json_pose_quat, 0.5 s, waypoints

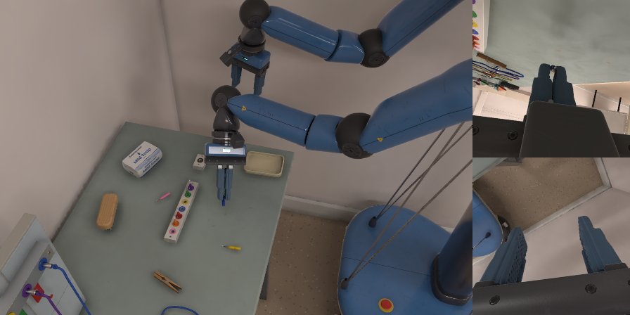R 605 -71 114, 8 4 -100, 94 -33 6, 60. L 581 250 47, -14 70 -70, -93 -33 -15, 6. Camera 357 895 955, 19 -63 -75, -97 -26 -2
{"right": {"position": [0.605, -0.071, 0.114], "rotation": [0.007, 0.815, 0.577, 0.046], "gripper": 0.060}, "left": {"position": [0.581, 0.250, 0.047], "rotation": [0.273, -0.770, 0.509, 0.270], "gripper": 0.006}}

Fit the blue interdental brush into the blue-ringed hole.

{"right": {"position": [0.606, -0.072, 0.114]}, "left": {"position": [0.608, 0.268, 0.060], "rotation": [0.191, -0.911, 0.357, 0.079]}}
